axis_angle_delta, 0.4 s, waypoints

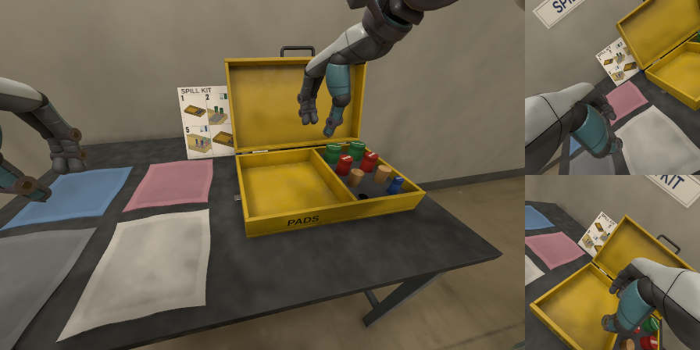R 565 -287 290, -1 0 -100, 100 1 -1, 49, tips 22 23 153, 30 92 154, 6 93 155. L 561 171 281, 1 -1 -100, -97 25 -1, 40, tips 22 -28 153, 30 -88 154, 6 -88 154. Base. Head -22 38. Camera 259 -32 439, 73 -29 -62, -37 -93 0

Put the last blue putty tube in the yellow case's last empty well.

right position: 0.0 0.0 0.0; gripper: 4.9; thumb: 0.0 0.0 0.0; index: 0.0 0.0 0.0; middle: 0.0 0.0 0.0
left position: 0.0 0.0 0.0; thumb: 0.0 0.0 0.0; index: 0.0 0.0 0.0; middle: 0.0 -0.1 -0.1
base: 3.5 3.9 -3.6
